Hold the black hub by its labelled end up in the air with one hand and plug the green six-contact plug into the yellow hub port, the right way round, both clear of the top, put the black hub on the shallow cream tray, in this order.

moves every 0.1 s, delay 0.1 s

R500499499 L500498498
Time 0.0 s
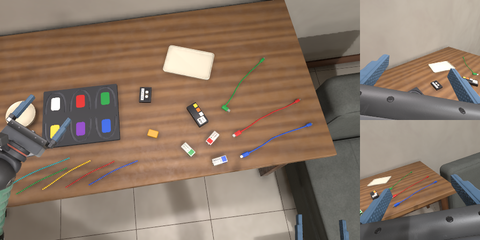C570 R594718258514507599599500486110e604751085 L403692333550507586583524450110e315787241

R500497499 L500496499
R500492499e500494502 L500491499e501493502
R500485498e500487502 L500485499e501486501
R499478498e500480502 L499478498e501479501
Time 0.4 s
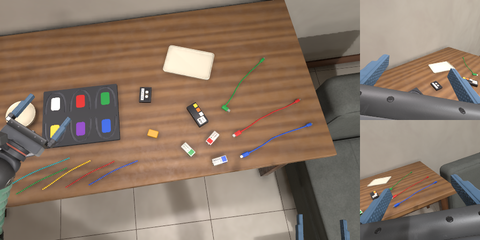C570 R594716258514507599599500486110e604750085 L404690334550507586583524450110e315786242

R499474498e501477503 L499474498e500476504
R500470499e502474504 L500470498e500473507
R500473499e501476503 L500473499e500474505
R500476499e500478502 L500476499e500476502
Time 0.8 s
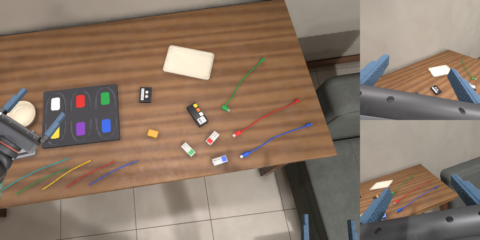C570 R594705258514507599599500486110e605741085 L403679333550507586583524450110e314777242

R500477498e500478502 L500476498e501477502
R500476498e500478502 L500475498e501477503
R500476498e500478502 L500475498e501477503
R500478499e500479503 L500477499e500478501
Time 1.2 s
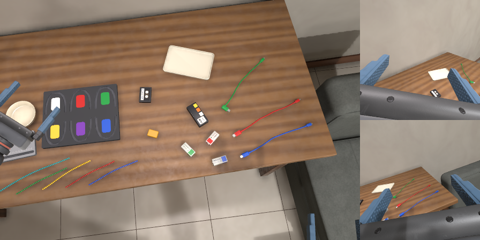C570 R594696258514507599599500486110e605731085 L403670333550507586583524450110e314767243

R500477499e500478503 L500477498e500477501
R500476499e500477503 L499476498e500476502
R500476498e500478502 L499476498e501477502
R500477498e500479502 L500476499e501477502
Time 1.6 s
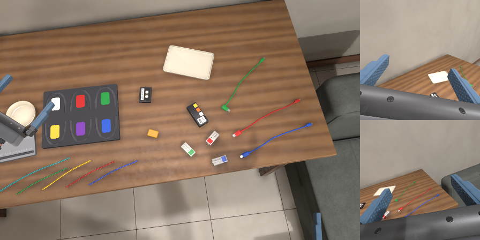C570 R594688258514507599599500486110e605722085 L403662333550507586583524450110e314758243

R500481498e499481502 L500480499e502480499
R500487499e498486502 L500486498e502485496
R500493499e499493502 L500493498
hold
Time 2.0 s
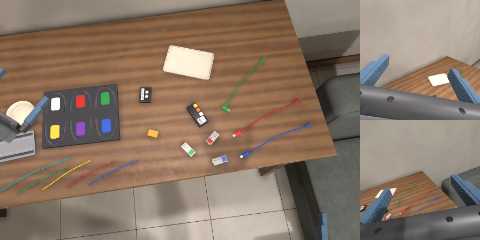C570 R594680258514507599599500486110e604714084 L403654333550507586583524450110e315750241

hold
hold
hold
R499499501501500503500 L509503502500502502500
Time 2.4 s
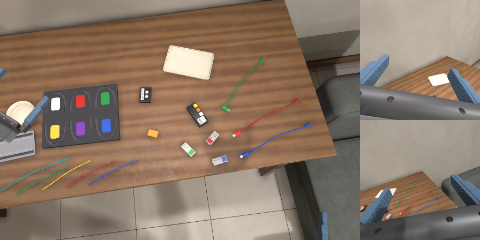C570 R594680258514507599599500486110e604713084 L404654334550507586583524450110e315750241

R500500505501500506500 L519510507499504505500
R500502510501500509500 L532517513497506509500
R500502513501500512500 L541522517496508511500e489472526
R500504514502500514500 L546525519496510512500e489467531
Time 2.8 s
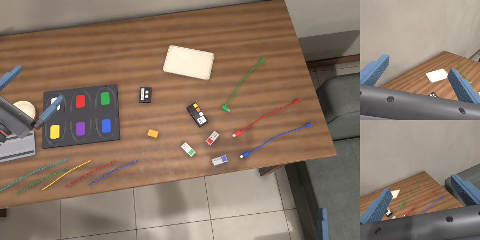C570 R594681261513507599599510487110e604716087 L413660338554514583577530444110e313747244

R500503514502500514500 L546527518496510512500e491465533
R500503513502499514500 L546527517496510513500
R500502513501499513500 L546526517496510513500
R500503513501500513500 L545526517496510513500
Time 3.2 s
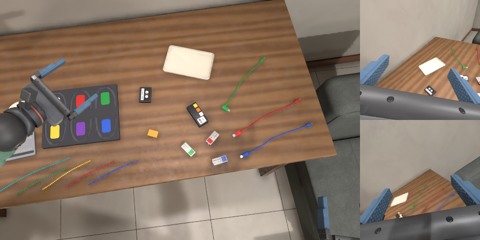C570 R594683267511507599595527488110e601721094 L430670345561527575565538434110e309733257

R500504514502500514500 L545526517496510513500
R500504513502500514500 L544526516496510512500
R500503512502500513500 L543525515496510512500e514458540
R500503512501500512500 L540524514496509511500e523473536
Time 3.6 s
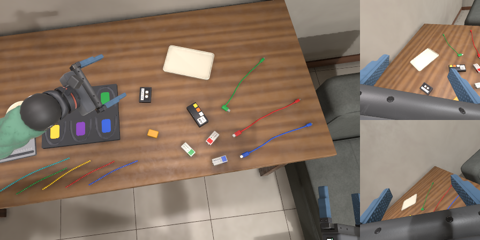C570 R594685273509507599589545489110e599726101 L448682353564542565548544424110e311717272

R500503511501500511500 L535521512497508511500e539504528
R499503511502500511500 L538524511496509511500e551520526
R499504511502500512500 L542525512496510511500e554516527
R499504512502499513500 L544527513496510512500e556509528
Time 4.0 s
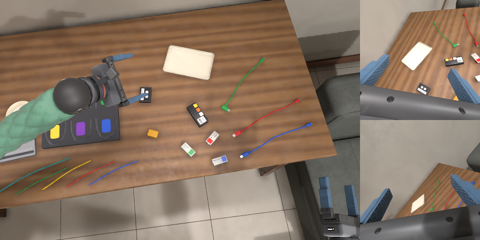C570 R594687279508506599580559490110e596731107 L464692359563555554531546417110e323713284

R500505513501499513500 L543527512496510513500e557509525
R500505513501500514500 L544528511496510513500
R499505512502500514500e486515521 L544529511496510513500
R498506512502500514490e486515521 L544530510496510514497
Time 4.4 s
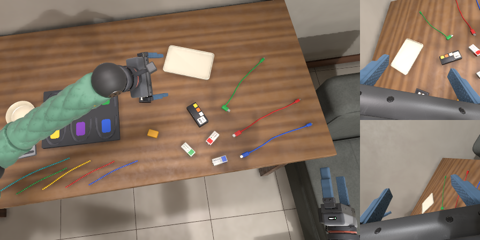C570 R594690285506506600565575492110e592735113 L485706365558571540508545411110e344716293

R498506512502500513500e487513520 L543530509496510514500
R499506512501500513478e488511519 L541530507496510514486
R499507512501500514500 L541531505496511514500
R498508512502500514485 L541532503496511514486
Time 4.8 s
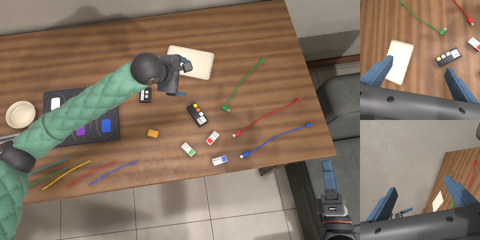C570 R593693291504504600549587494088e586741120 L502720369548584528486538409096e367717300

R498509512502500513500 L541533500495511514500
R498508511502499513486 L539534497495511514486
R498509511502499514500 L537535493496511515500
R497510510502500514487 L535536489496511515487e561497499
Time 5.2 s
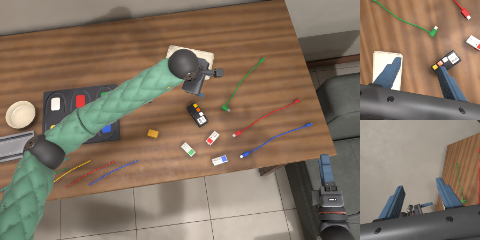C570 R593697296503503600534594496059e581746126 L517733370535592516466528410068e389715304

R497511511501500513500 L534535487496511515500e563498496
R497511510501500513487 L533535487496510514487
R497511510502500513500 L533535487496511514500
R497510509502500512493e485509515 L530532488496510513494
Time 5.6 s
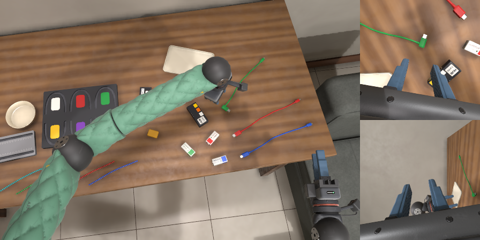C570 R592702301502501600515599498033e575751131 L532749366516598506448514416042e412714303

R498507508501500510500 L524525490497508511500
R499504504500500507500 L515514493499505507500
R498500501 L506505496
hold
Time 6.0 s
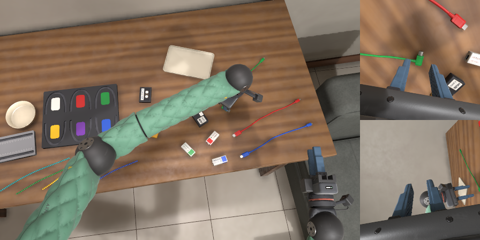C570 R592706305502500600500600500026e570754135 L542761362500600500437500422036e429711300

L498498499500500500500
hold
hold
R500499499 L500499499
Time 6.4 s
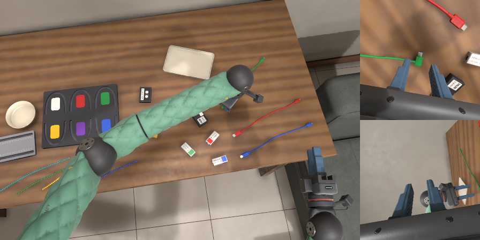C570 R591706305502500600500600500026e569755135 L542760362500600500437500423036e430711300

hold
hold
R498496498 L499497498
L499496498
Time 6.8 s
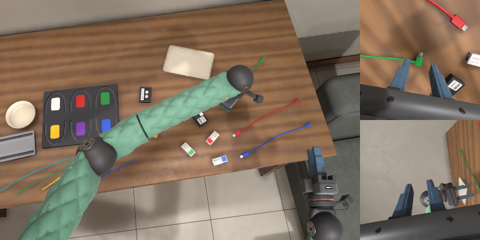C570 R591706305502500600500600500026e570755135 L542761362500600500437500423036e430711300

hold
hold
hold
L499504499500500500497
L499511499500499500492
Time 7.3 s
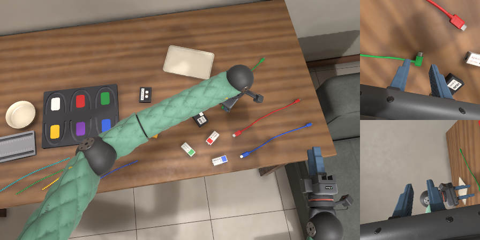C570 R591706305502500600500600500026e569755135 L542760362500600500437500423036e430711300

L499519499
L499521500
L499519499
L499514499500499500500
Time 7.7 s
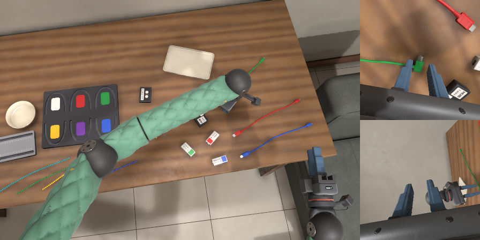C570 R591706305502500600500600500026e569755135 L542769362500600500437500422028e430713299

L500509499
L500507499
L500504498
L500502498
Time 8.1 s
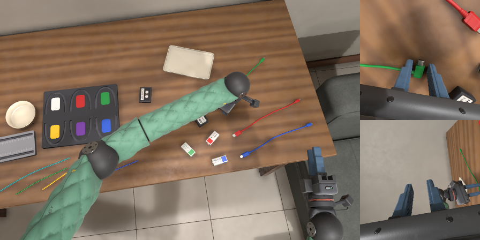C570 R591706305502500600500600500026e569755135 L542773362500600500438500421028e431714298

hold
hold
L499498499500500500472
hold
hold
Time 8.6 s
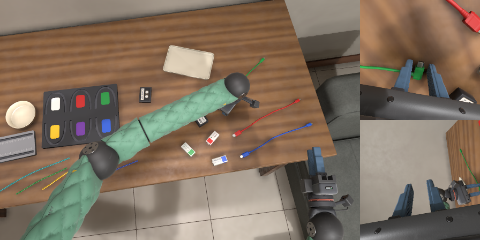C570 R591706305502500600500600500026e569755135 L542774362500600500438500421028e431715298

hold
hold
hold
L501487498500496500500
L503474497500492500500e514494498
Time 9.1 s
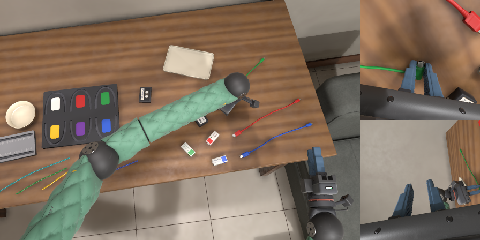C570 R591706305502500600500600500026e569755135 L542774362500600500438500421015e431714298

L506458495500487500500e516489500
L508449493500483500500e517485501
L509442494501481501500e520481502
L509443494500481501500
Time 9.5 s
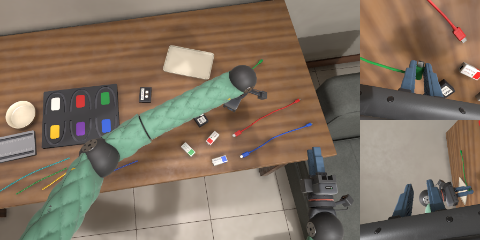C570 R591706305502500600500600500026e569755135 L544756360500600500456500410015e432711299

L509447493500481500500
L509447493500481500500
L510456492500481500500
L513463491500481500500
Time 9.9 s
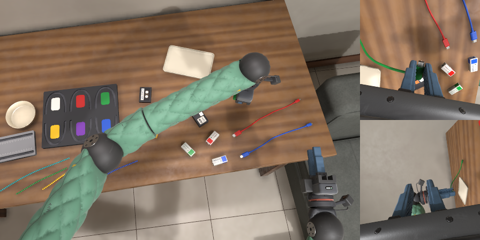C570 R591706305502500600500600500026e570755135 L548738358500600500478500402015e436704301

L514471489500481500500
L515475489500481500500e523481498
L515479490500480500500
L515481490500480500500
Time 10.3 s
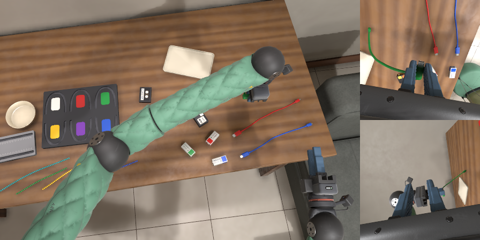C570 R591706305502500600500600500026e569755135 L554724354499600500509500400015e442699301

L516484488500480500500
L516487488500481500500e524486494
L516489488500481500500e522484495
L516489489500481500500e524485493
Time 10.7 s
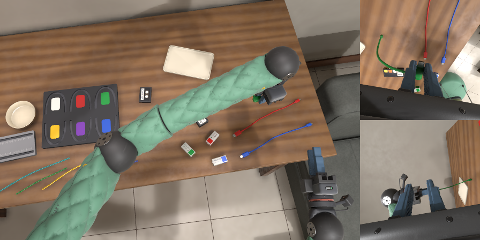C570 R591706305502500600500600500026e569755135 L561719350499600499536500407015e448695299

R498498499 L516491489500481500500
L517491488500481500500
L517492488500481500500
L517492488500481500500
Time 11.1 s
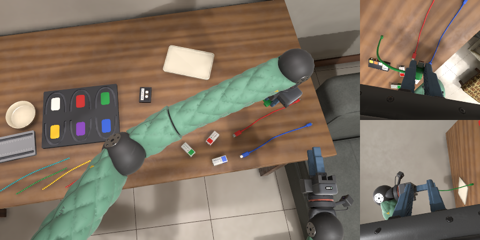C570 R591706305502500600500600500026e569755135 L568716345500600499560499420015e454691297

L517492488501481500500
L517492488501480500500
L516493488500480500500
R499498500 L516493488500481500500
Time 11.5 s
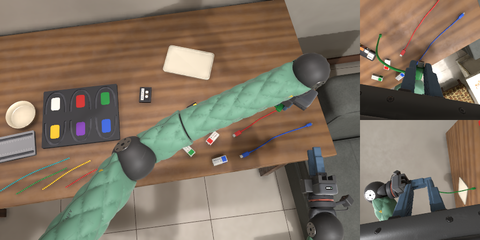C570 R591706305502500600500600500026e569755135 L576713341500600499580500440015e461689294

R499498504 L517493488500481500500
R498498510 L517493489500481500500
R498498517 L516492489500481500500
R498499522 L517492488500481500500
